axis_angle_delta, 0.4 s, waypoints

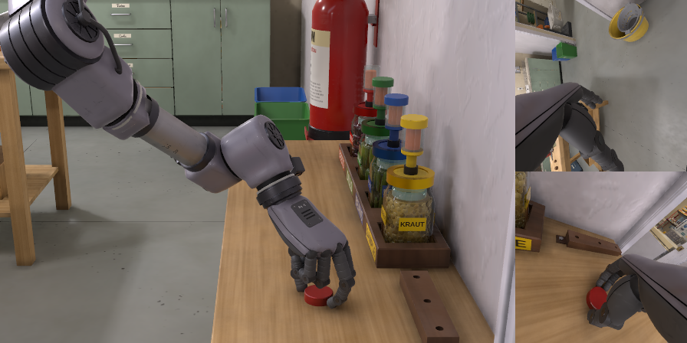R 195 -612 15, 0 0 -100, 14 -99 0, 43, tips 15 18 124, 23 76 125, 5 76 125, -11 40 66, -27 37 59. L 274 436 180, -48 48 -73, -88 -29 39, 96, tips 15 12 123, 26 -105 124, 5 -106 125, -16 -106 122, -40 -102 103. Base. Camera -479 -1228 507, 63 70 -33, 74 -67 0

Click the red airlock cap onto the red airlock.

right position: 0.0 0.0 -0.2; rotation: -0.92 -0.40 0.02 0.1; gripper: 2.1; thumb: 0.1 0.9 -0.2; index: -0.1 -0.7 -0.1; middle: 0.0 -0.7 -0.1; ring: 0.0 0.0 -0.1; little: 0.0 0.0 0.0
left position: 0.0 0.0 0.0
base: 0.0 0.0 0.0
